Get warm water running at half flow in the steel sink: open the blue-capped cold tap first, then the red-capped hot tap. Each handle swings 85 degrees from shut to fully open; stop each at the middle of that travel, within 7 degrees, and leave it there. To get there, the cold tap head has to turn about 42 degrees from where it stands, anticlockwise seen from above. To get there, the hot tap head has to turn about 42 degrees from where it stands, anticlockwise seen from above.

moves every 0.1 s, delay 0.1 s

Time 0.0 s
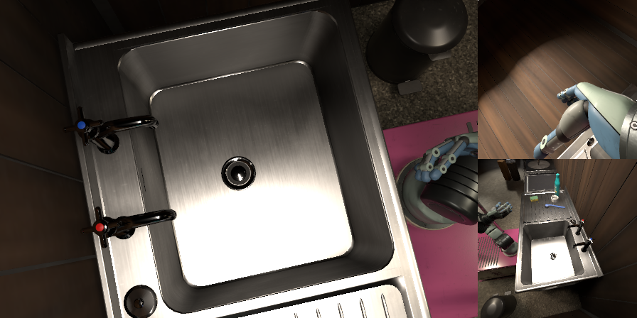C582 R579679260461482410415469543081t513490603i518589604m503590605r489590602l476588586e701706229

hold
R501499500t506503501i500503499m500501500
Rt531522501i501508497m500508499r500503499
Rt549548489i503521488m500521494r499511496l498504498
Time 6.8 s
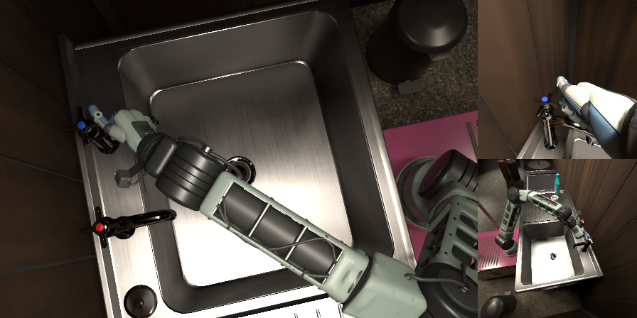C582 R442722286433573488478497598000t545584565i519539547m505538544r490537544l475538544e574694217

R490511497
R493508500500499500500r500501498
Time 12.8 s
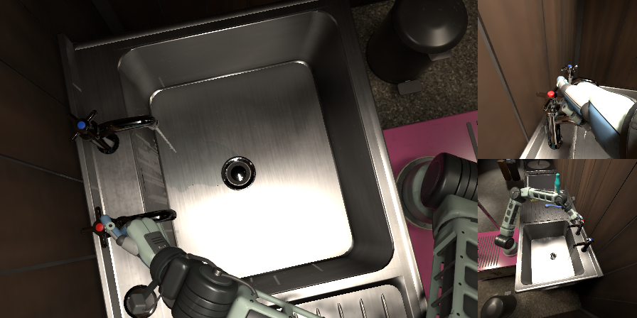C582 R448727241433573488478496597000t545584565i519539547m504537544r490535539l476536540e586710189

R496505505500498500500
R499501508500496501500
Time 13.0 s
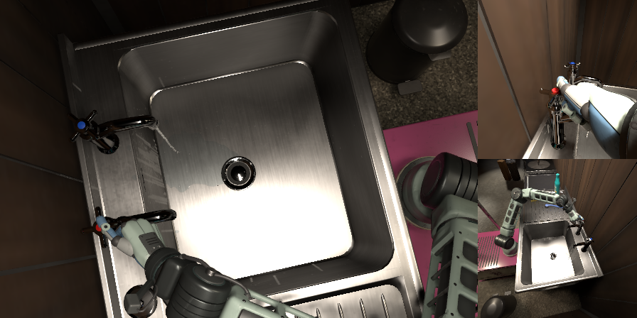C582 R446730241433573487477496597000t545584565i519539547m504537544r490535539l476536540e584711189

R500500509500493500500
R500500511500491500500
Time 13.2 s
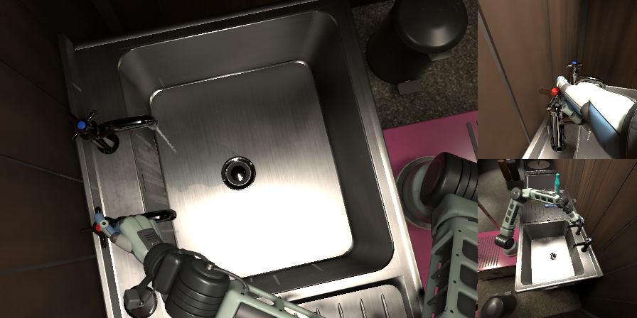C582 R445730242433573486475496597000t545584565i519539546m504537544r490535539l476536540e585709191

R499500514499489500500i500501501m500501500r500501501l499500500
R498500513499489500500
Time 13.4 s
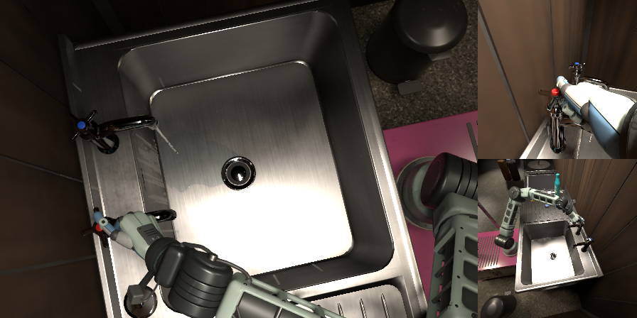C582 R445730243434573482469495595000t545584565i519538545m504537544r490535539l476536540e586705194

R498500512499490499500i500503501m500502499r500502499l500501499
R498500509499492499500l500501499
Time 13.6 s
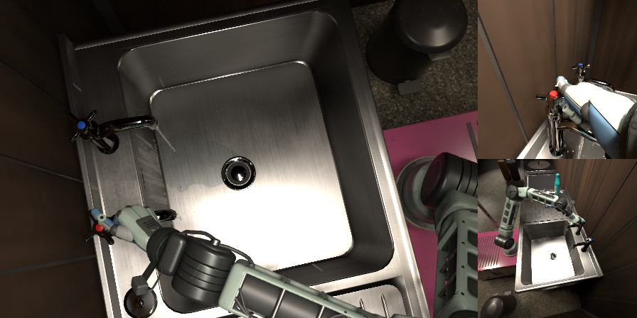C582 R445730245436573477461495592000t545584565i519538545m504537545r490535540l475536540e588699200

hold
hold
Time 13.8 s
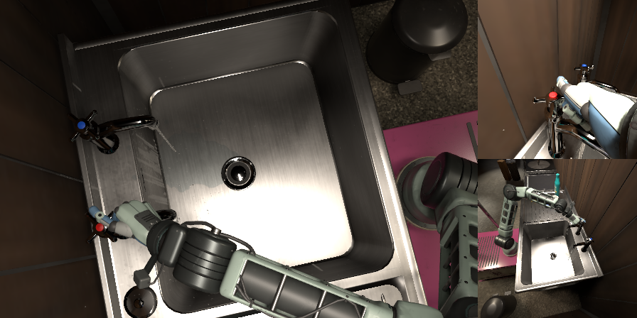C582 R445730246437573474457495590000t545584565i519538545m504537544r490535540l475536540e588695205

hold
hold
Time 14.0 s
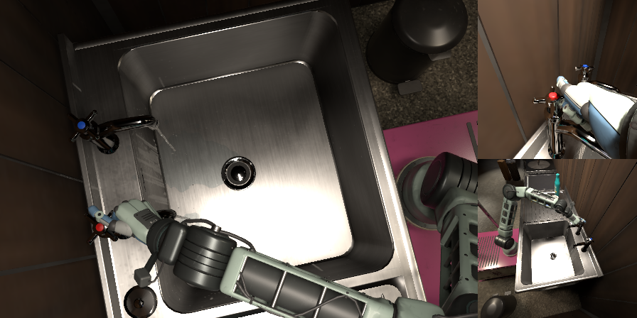C582 R445730246438573473455495589000t545584565i519538544m504537544r490535539l475536539e588694206

hold
R504498503
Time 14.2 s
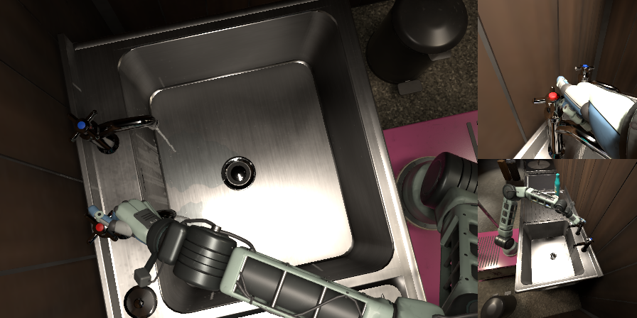C582 R445730246438573473455495589000t545584565i519538544m504537544r490535539l475536539e588694206

R509495503
R514489504
